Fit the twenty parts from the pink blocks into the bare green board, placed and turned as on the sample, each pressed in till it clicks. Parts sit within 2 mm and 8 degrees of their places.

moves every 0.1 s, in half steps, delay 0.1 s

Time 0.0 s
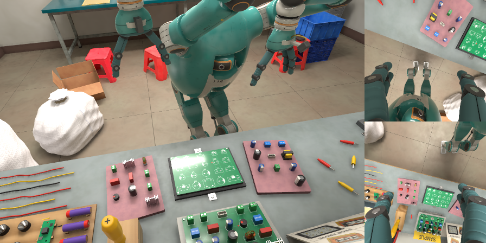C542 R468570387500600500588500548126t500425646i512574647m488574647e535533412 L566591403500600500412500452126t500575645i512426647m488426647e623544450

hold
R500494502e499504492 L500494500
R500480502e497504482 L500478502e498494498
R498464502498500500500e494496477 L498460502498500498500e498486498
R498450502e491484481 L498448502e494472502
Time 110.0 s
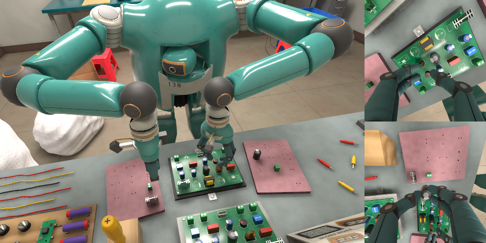C542 R485619335500600501475499597012t500484645i512513647m488513646e411567353 L525631355502600497403502525017t500518645i512484646m488483647e592554384

R613528513500506498500t500515493i500487494m500488495 L625500540502402504500
R599536512500504498500t500516493i500486494 L619500538502406504500
R566542507500504498500 L592502530502426502500
R530542502m500487495 L559504519502452500500e537488541
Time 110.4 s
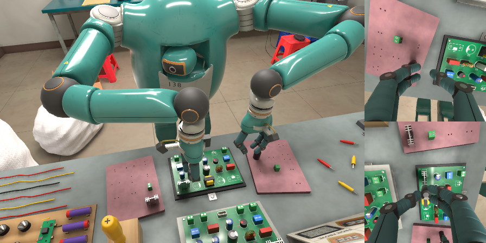C542 R506626338501600502479498598012t500485645i512513647m488513646e431572351 L551631363500600499409499459017t500518645i512483646m488483647e612553401

R506534500 L527508508502476500500
R498524500498500500500 L508512503
R500510500
hold
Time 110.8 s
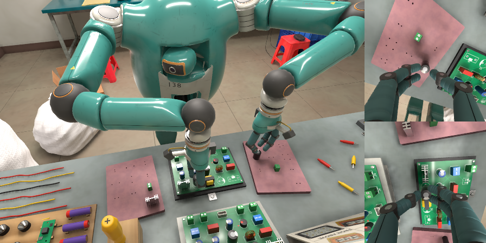C542 R507632338501600501479499598012t500485645i512513647m488513646e431575351 L554633364500600500414500450017t500518645i512483646m488483647e615552403

R500500500
hold
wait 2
R500504500500504502500 L498512498t500504500i500496500m500496500
R500508500500508504500 L498522498
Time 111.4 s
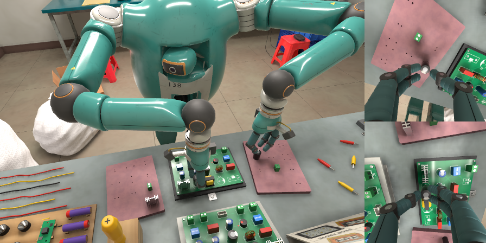C542 R507632338501600501480499598012t500485645i512513647m488513646e432575351 L554633364500600500413500450018t500518645i512483646m488483647e614553403

R500508500 L500522500
R500506500 L500514500
R500506500 L500510500
R500506500 L500508500
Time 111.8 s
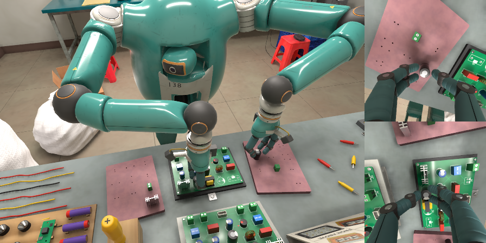C542 R507634338499600501483499599012t500485645i512513647m488513646e432576351 L554637364500600500413500450025t500521645i512480646m488479647e614555402

R500506500
hold
R500502500
hold
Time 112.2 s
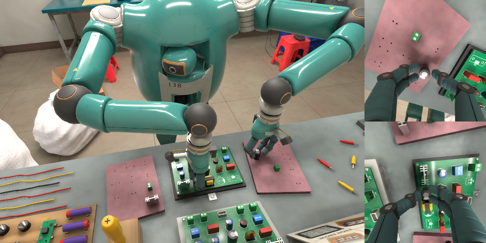C542 R507635338499600501483499598012t500485645i512513647m488513646e432576351 L554638364500600500413500450025t500521645i512479646m488479647e614555402

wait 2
R500506500 Lt500496500i500504500m500505500
R500510500
R498516500 Li500504500m500505500
R498520500 Lt500496500i500504500m500505500
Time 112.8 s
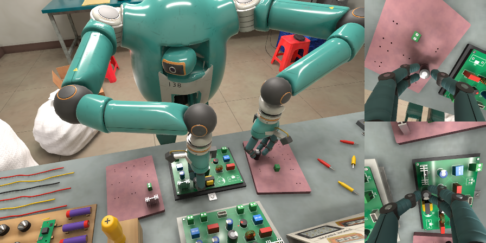C542 R507635338500600501483499598011t500485645i512513646m488513646e432576351 L554638364500600500413500450018t500518645i512483646m488483647e614555402

R498520500 Li500504500m500505500
R498516500 Lt500501501i500504501m500501500
R498504500 Lt500498499i500502499m500503498
R500494500 Lt500491496i500506497m500508497
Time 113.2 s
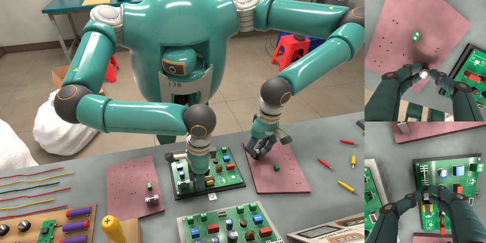C542 R507635338500600501483499598011t500485645i512513646m488513646e432576351 L554638364500600500413500450015t500518646i512486647m488486647e614555402

R500494500 Lt500484494i500510496m500511496
R500494500 Lt500488495i500507497m500509497
Lt500489496i500507497
Li500508497
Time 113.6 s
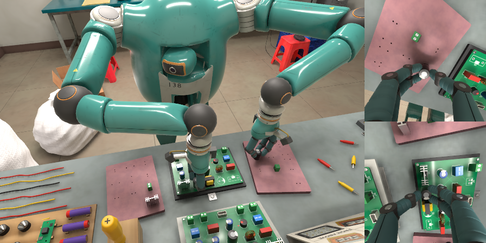C542 R507635338499600501483499598012t500485645i512513646m488513646e432576351 L554638364500600500413500450012t500515645i512486646m488486646e614555402

Rt500512495i500490496m500491496 L500498500m500510497
R500498500t500504499i500496499m500497499 L500490500i500509497
R500500500t500499500i500501500m500501500 L500480500t500488495m500510496
Rt500498500i500502500m500502500 L500470502
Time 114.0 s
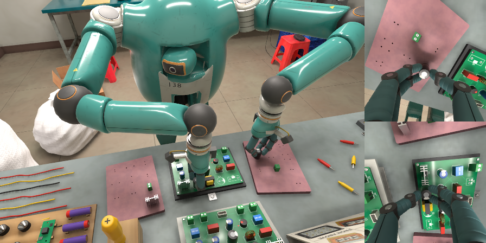C542 R507635338499600501483499599014t500484645i512514647m488515647e432576351 L554636364500600500413500450012t500516645i512486646m488487647e614554402

Rt500497500i500503500m500503500 L498466502m500511496
Rt500496500i500504500m500504500 L496474498t500487495i500510496
Rt500496500i500506499m500505500 L494484496502506500500t500487494
R500492500t500498500i500504499m500503500 L481492486500524500500t500486494
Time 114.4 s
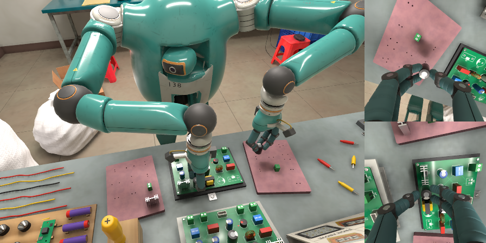C542 R507635338499600501483499599022t500479645i512519647m488519647e432576351 L553630363500600500413500451012t500516645i512486646m488487646e614551403

R500480500t500499500i500502500 L468498477500540498500
R496474500500496500500 L454500468500556498500
R486476499500486500500 L443500463498568500500t500486494i500511496m500512495e454502454
R462484499500460500500 L439500461498574500500
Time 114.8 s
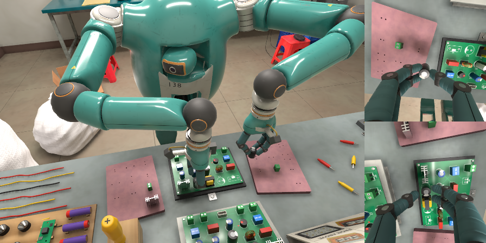C542 R505630338499600501478499598025t500479645i512521647m488520647e431573351 L544630357500600499400500490012t500515645i512486646m488487647e606552394

R434494499500432498500 L441498459500574498500t500485494m500513495
R416500499502414498500 L439500459500574498500t500485493
R412498497502406498500 L439500459498574500500
R410500499502402500500 L445500463498570500500
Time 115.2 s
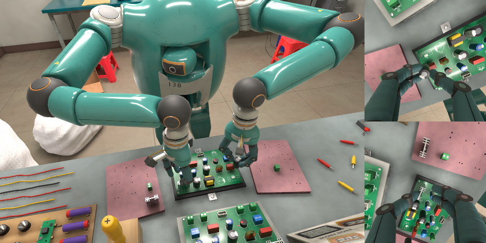C542 R489629337500600500426500567025t500479645i512521647m488520647e414570353 L530629348501600499411501546012t500515645i512486646m488487646e594554384

R412500499502406500500 L451502466498564498500
R432500498502426500500 L462508475498548498500
R454502498502448500500 L477516484500530500500
R478508500500472500500 L491520493500514500500
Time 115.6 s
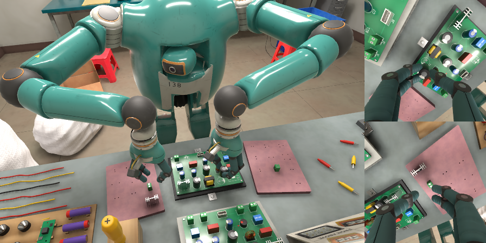C542 R473629337500600500401500517025t500479645i512521647m488520647e401567358 L522631342501600498434502575012t500515644i512486646m488487646e585556380

R494512500 L498520498
R500510500
R500504500 L500504500
hold
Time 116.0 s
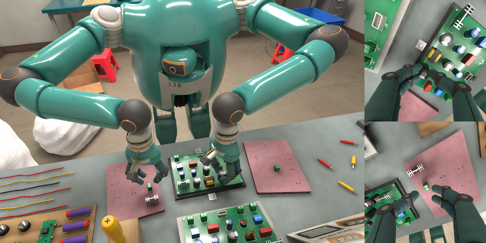C542 R472631337500600500401500513025t500479645i512521647m488520647e400568358 L521634342501600498435503576012t500515644i512486646m488487646e584558379

hold
R500508500t500501500i500498500m500498500 L500504500498502498500
R500518500500502500500t500507498i500494498m500494498 L500506500498504494500
R500526500t500502499i500498499m500498499 L500506502
R500528500t500507497i500494498m500494498 L500506500
